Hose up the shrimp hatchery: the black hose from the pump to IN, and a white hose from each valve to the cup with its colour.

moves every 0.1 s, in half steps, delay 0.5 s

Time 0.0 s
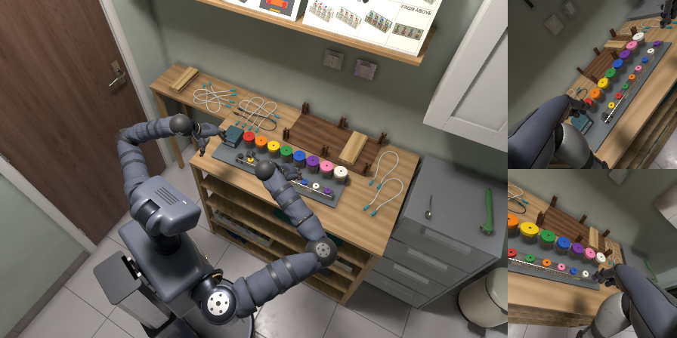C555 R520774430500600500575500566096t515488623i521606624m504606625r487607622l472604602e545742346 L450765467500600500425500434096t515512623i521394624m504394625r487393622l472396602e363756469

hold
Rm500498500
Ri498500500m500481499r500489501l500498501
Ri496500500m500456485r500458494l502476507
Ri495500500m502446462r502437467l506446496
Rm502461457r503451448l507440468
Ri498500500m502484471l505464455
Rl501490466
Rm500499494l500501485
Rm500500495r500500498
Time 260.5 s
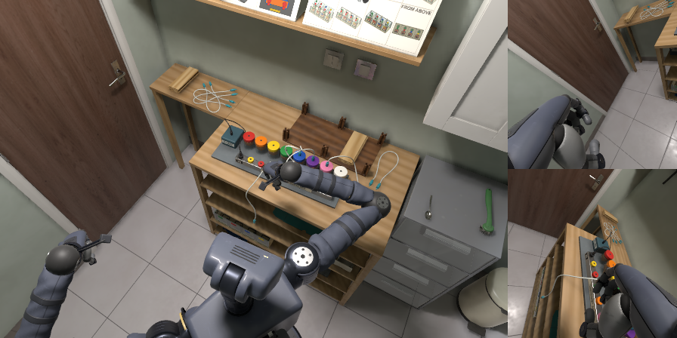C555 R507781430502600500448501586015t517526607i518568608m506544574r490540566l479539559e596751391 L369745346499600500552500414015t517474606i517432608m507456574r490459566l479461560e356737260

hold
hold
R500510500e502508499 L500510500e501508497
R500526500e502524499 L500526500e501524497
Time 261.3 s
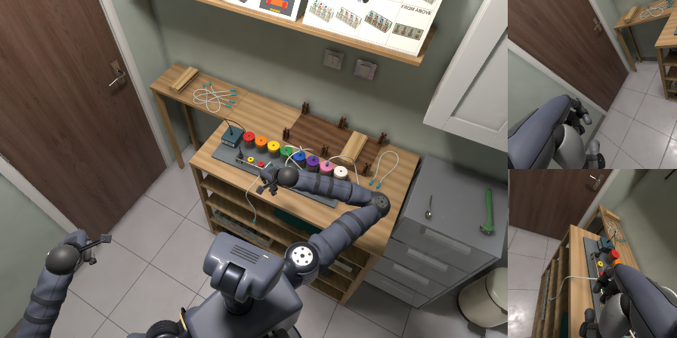C555 R506784429500600499449501586015t517526607i518568608m506544574r490540566l479539559e596752391 L369746346499600500552500414015t517474606i517432608m507456574r490459566l479461560e356738260

R502542499e500546500 L500542500e501544502
R500530500e497544504 L500530500e500538504
R500514500
L500502500
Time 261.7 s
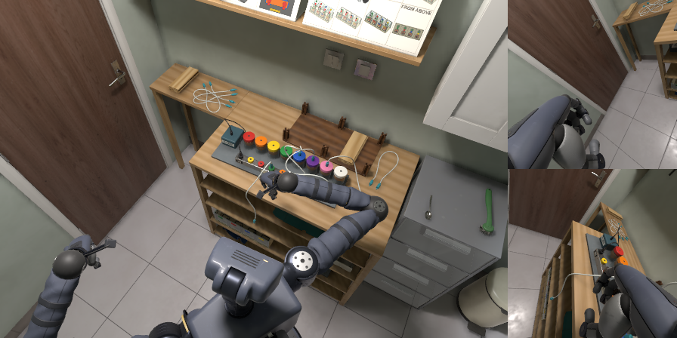C555 R506794429500600499449501586015t517526607i518568608m506544574r490540566l479539559e597761391 L369756346499600500552500414015t517474606i517432608m507456574r490459566l479461560e357747259

hold
hold
hold
R495520498502494495500t500503500i500497500
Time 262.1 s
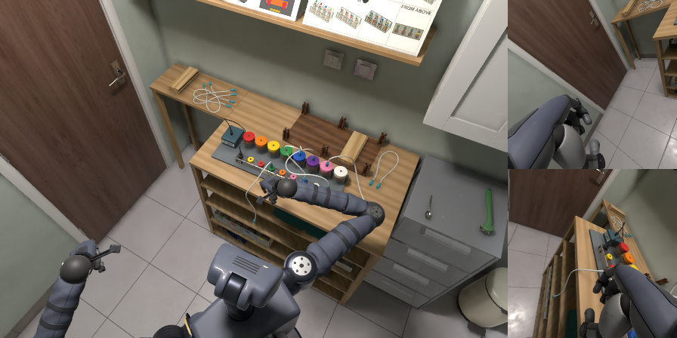C555 R506800429500600499449501586015t517526607i518568608m506544574r490540566l479539559e596769391 L368762346499600500552500414015t517474606i517432608m507456574r490459566l479461560e357755260

R489540494505488491500t500505498i500496498m500500499r500500499
R482558491507482486500t500502500i500497500m500500501r499500500
R479574488509478482500t500504498i500496498m500500499r500500499
R472590487513474481500t500499501i500500501m500500501r500500501 L500500500
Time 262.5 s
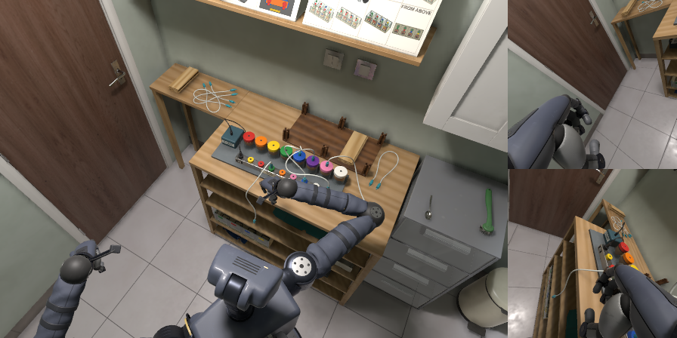C555 R506800429500600500449501586015t517526607i518568608m506544574r490540566l479539559e596769391 L368762346499600500552500414015t517474606i517432608m507456574r490459566l479461560e357755260

R466604485519470478500t500502499i500496499m500500499r500500499l500501499
R462610485522466476500t500498501i500501501m500500501r500500501l500501500
R460612485524464476500l500500501
R459612488527466478500
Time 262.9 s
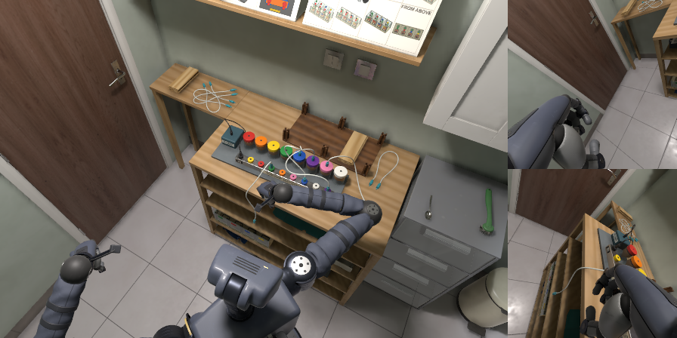C555 R503812427510599505439502579009t517530606i518564607m506544574r490540566l479539559e594770395 L369762346499600500552500414015t517474606i517432608m507456574r490459566l479461560e357755260

R457612489531466481500
R456612492534466484500
R457612493537468485500
R461614501540472486500e434580509
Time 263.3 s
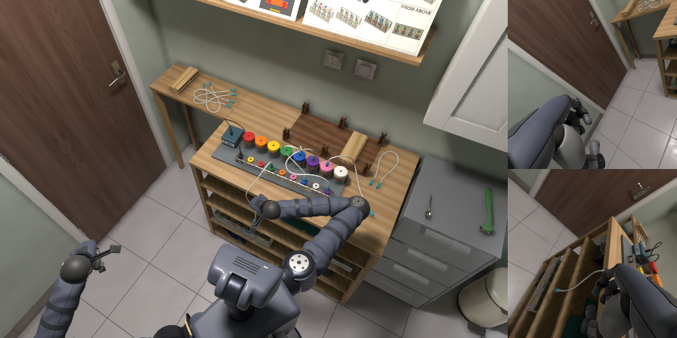C555 R496834425523594523422504563009t517530606i518564607m506543574r490540566l479539559e584778404 L369762346499600500552500414015t517474606i517432608m507456574r490459566l479461560e357755260

R466616507543478489500e433580503
R475618518546484490500e434584491
R486618526546492490500e434584482
R499610540543500489500e436578477
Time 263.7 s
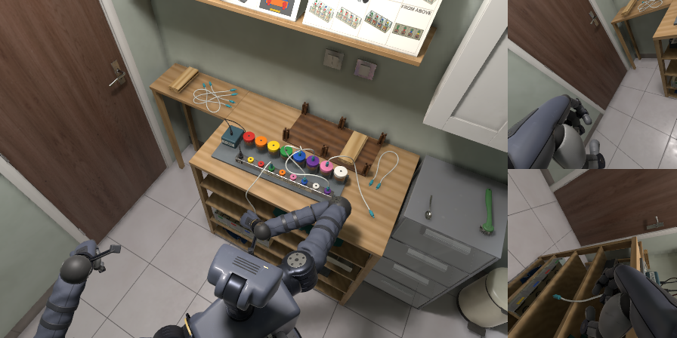C555 R487858424526582551410502543010t517529606i518565607m506544575r490540567l479539560e571793410 L369762346499600500552500414015t517474606i517432608m507456574r490459566l479461560e357755260

R507600552540504490500e442568474
R514580558530504493500e457548478
R515558557518504496500e471530485
R517538550510502498500e483514492
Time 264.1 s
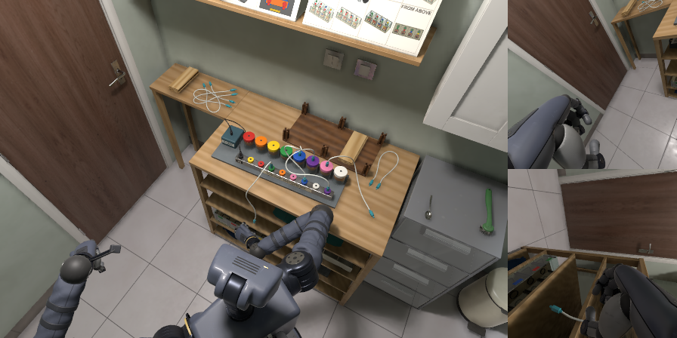C555 R481882428525559577405499532010t517529606i518565607m506544575r490540567l479539560e557811408 L369762346499600500552500414015t517474606i517432608m507456574r490459566l479461560e357754260

R513524538
R508510523
hold
hold
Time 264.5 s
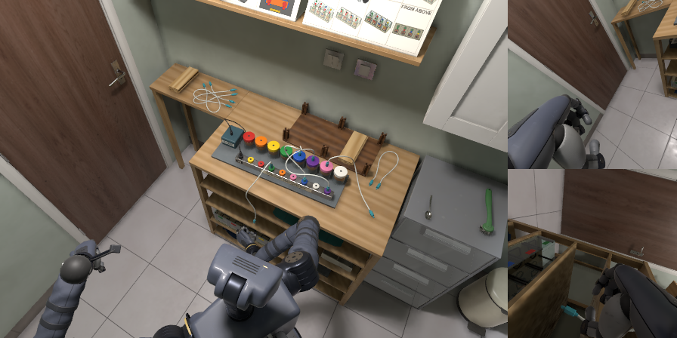C555 R483899439530540587406497534010t517529606i518565607m506544575r490540567l479539560e547822404 L368762346499600500552500414015t517474606i517432608m507456574r490459566l479461560e357755260

hold
R506498513494500501500
R510498526489500501500
R514498535487500501500
